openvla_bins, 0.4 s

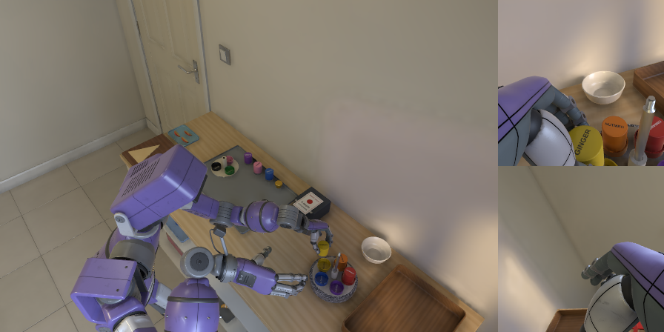R 88 242 910, 67 -6 74, 67 48 -57, 96, tips 15 -12 123, 21 106 124, 4 106 125, -13 107 122. L 279 300 1385, 29 87 39, -77 46 -45, 36, tips 14 -17 125, 24 -67 125, 6 -68 126, -10 -43 56. Base. Camera 1324, -2 -72 -69

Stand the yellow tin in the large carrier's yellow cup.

128 128 128 128 128 128 255 128 128 128 128 128 128 128 128 128 128 128 128 138 157 141 128 127 129 55 128 128 128 128 128 128 128 128 128 128 128 128 128 128 128
